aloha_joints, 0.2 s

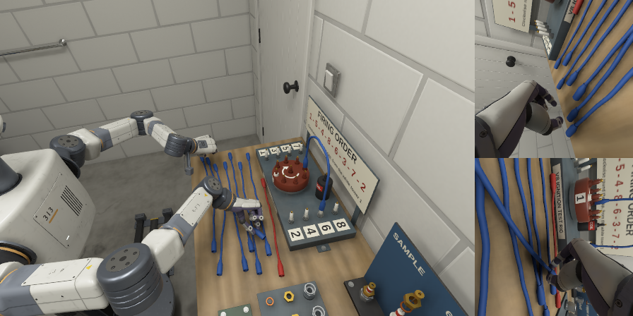R joints 98 9 -112 81 52 -68 41, 667 -22 847, 26 -53 -81, 85 53 -8, 4, tips 12 30 124, 17 53 126, 6 45 62, -10 43 55, -22 42 51. L joints 60 57 -63 121 25 -107 44, 521 359 876, -6 58 -81, -98 -17 -5, 14, tips 15 -26 124, 15 -67 126, 7 -44 74, -10 -40 66, -21 -39 60. Torso joints 582. Base. Camera 630 -478 1580, 1 74 -67, 99 -10 -10
[1.053, 1.002, -1.101, 2.112, 0.431, -1.873, 0.776, 0.14, 0.015, -0.026, 0.124, 0.015, -0.067, 0.126, 0.007, -0.044, 0.074, -0.010, -0.040, 0.066, -0.021, -0.039, 0.060, 1.707, 0.154, -1.954, 1.411, 0.906, -1.186, 0.722, 0.04, 0.012, 0.030, 0.124, 0.017, 0.053, 0.126, 0.006, 0.045, 0.062, -0.010, 0.043, 0.055, -0.022, 0.042, 0.051, 0.582, 0.000, 0.000, 0.000]

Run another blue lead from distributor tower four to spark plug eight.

[1.053, 1.002, -1.101, 2.113, 0.431, -1.874, 0.778, 0.14, 0.015, -0.027, 0.124, 0.015, -0.067, 0.126, 0.007, -0.044, 0.074, -0.010, -0.040, 0.066, -0.021, -0.039, 0.059, 1.708, 0.154, -1.953, 1.412, 0.907, -1.186, 0.723, 0.00, 0.017, 0.047, 0.119, 0.019, 0.036, 0.119, 0.006, 0.045, 0.063, -0.010, 0.043, 0.055, -0.022, 0.042, 0.051, 0.582, 0.000, 0.000, 0.000]
